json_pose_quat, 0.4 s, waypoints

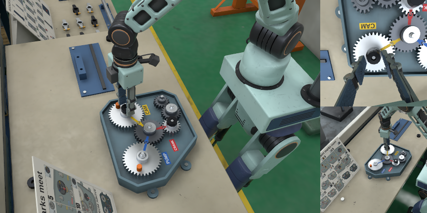R 439 -66 97, 0 -2 -100, -22 98 -2, 40. Base. Camera 605 551 828, -27 -60 -75, -94 34 7
{"arm": {"position": [0.439, -0.066, 0.097], "rotation": [0.003, 0.111, -0.994, 0.009], "gripper": 0.040}, "base": [0.000, 0.000, 0.000]}

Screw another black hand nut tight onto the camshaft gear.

{"arm": {"rotation": [0.005, 0.517, -0.856, 0.006]}}
